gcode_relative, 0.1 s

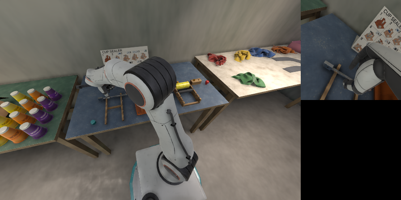R 639 320 74, 1 -1 -100, 100 -2 1, 21, tips 21 36 177, 21 96 178, 9 61 105, -14 57 94, -31 55 85. Base. Head -15 50. Camera 16 138 658, 62 -17 -77, -26 -97 0

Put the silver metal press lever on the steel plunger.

G91 G1 X0.0 Y0.0 Z-0.7 A0.0 B0.0 C0.0 S20.9
